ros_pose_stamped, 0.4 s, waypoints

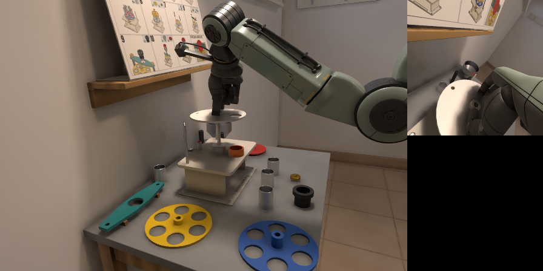R 580 -280 209, 10 -2 -99, -9 -100 1, 8, tips 22 37 128, 24 73 131, 8 54 76, -13 52 67. Camera 500 439 397, 17 -93 -32, -99 -15 -6
pose: {position: {x: 0.5800, y: -0.2796, z: 0.2092}, orientation: {x: 0.998, y: -0.044, z: 0.053, w: 0.009}}
gripper: {position: 0.0077}
thumb: {thumb_x: 0.0224, thumb_y: 0.0366, thumb_z: 0.1284}
index: {index_x: 0.0238, index_y: 0.0731, index_z: 0.1310}
middle: {middle_x: 0.0080, middle_y: 0.0537, middle_z: 0.0759}
ring: {ring_x: -0.0135, ring_y: 0.0521, ring_z: 0.0674}

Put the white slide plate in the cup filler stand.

pose: {position: {x: 0.5795, y: -0.2802, z: 0.1962}, orientation: {x: 0.998, y: -0.044, z: 0.052, w: 0.011}}
gripper: {position: 0.0000}
thumb: {thumb_x: 0.0237, thumb_y: 0.0511, thumb_z: 0.1219}
index: {index_x: 0.0270, index_y: 0.0583, index_z: 0.1226}
middle: {middle_x: 0.0080, middle_y: 0.0530, middle_z: 0.0766}
ring: {ring_x: -0.0134, ring_y: 0.0522, ring_z: 0.0674}
